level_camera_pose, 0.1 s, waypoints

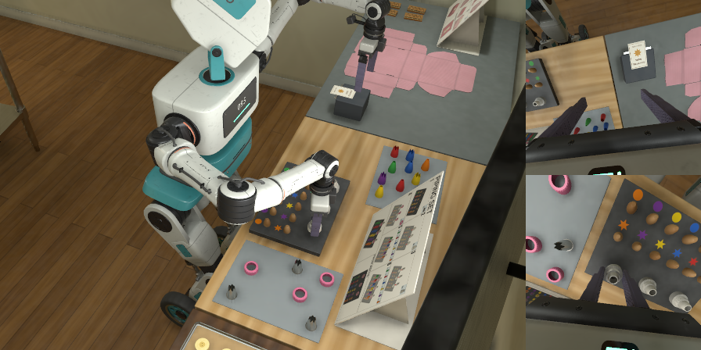R 180 1168 939, 0 100 0, 10 0 100, 41. L 375 990 1461, 0 100 0, 44 0 90, 128. Base. Camera 1223, 1 71 70, 100 -2 0
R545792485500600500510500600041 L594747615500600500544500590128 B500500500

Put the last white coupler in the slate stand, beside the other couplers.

R545793485500600500510500600031
